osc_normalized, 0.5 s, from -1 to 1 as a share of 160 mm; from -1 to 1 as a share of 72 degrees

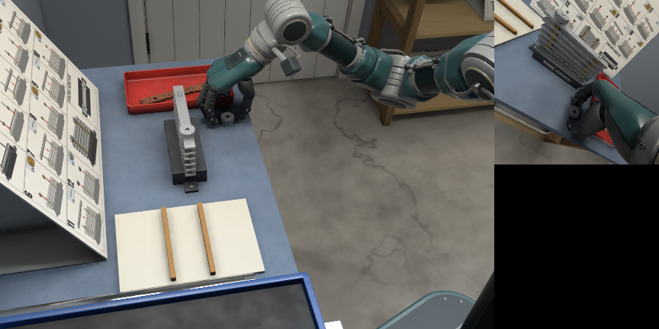R 328 -515 16, 0 0 -100, 92 -38 0, 37, tips 15 21 124, 23 73 126, 7 73 126, -10 40 66, -22 39 59. Camera 825 211 782, -42 -56 -72, -82 57 5

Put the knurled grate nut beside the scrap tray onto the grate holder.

[0.000, 0.000, 0.000, 0.000, 0.000, 0.000, 0.57, 0.000, 0.051, 0.000, 0.000, -0.058, 0.000, 0.000, -0.063, 0.000, 0.000, 0.000, 0.000, 0.000, 0.000, 0.000]
